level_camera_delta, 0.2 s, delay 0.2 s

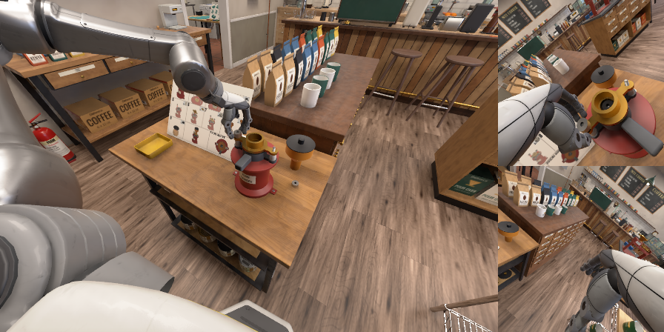R 500 102 77, 0 100 0, 42 0 91, 104, tips 9 -10 133, 25 112 135, 7 113 135, -11 113 131. L -38 336 483, 0 100 0, -71 0 -70, 30, tips 15 -27 134, 26 -73 135, 7 -74 136, -11 -44 71. Base. Head 25 45. Camera 546, 0 71 70, 100 0 0

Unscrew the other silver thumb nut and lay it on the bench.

R500500500500500500500 L500500500500500500475t501494500i500508500m500510499r500500500 B500500500
